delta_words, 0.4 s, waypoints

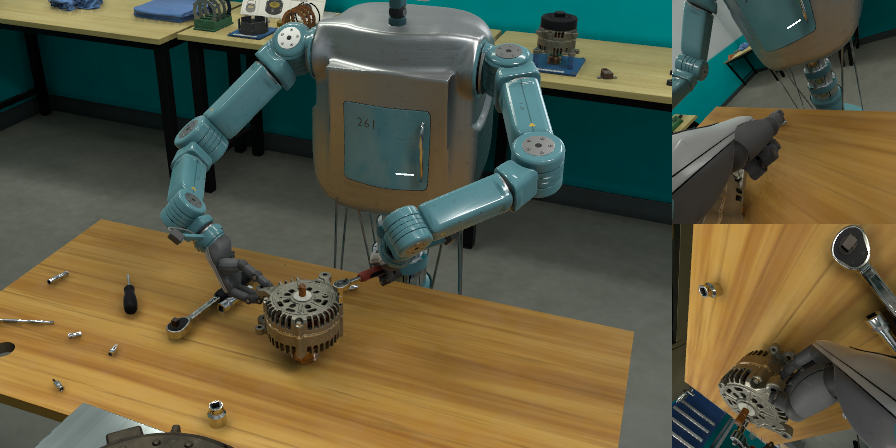R -144 828 1254, 87 -1 -49, 1 100 0, 7, tips 18 38 122, 22 67 126, 4 53 121. L 104 857 1266, 16 99 2, 52 -7 -85, 0, tips 54 -100 78, 24 -43 57, 5 -40 53. Base. Camera 958, -1 48 87, 100 1 0

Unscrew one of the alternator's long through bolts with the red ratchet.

R down 4 tipaway 0 close 6t504529484i499481494m500500500 L left 74 down 1 away 56 ccw 44t500500500i500496498m500494499 B500500500
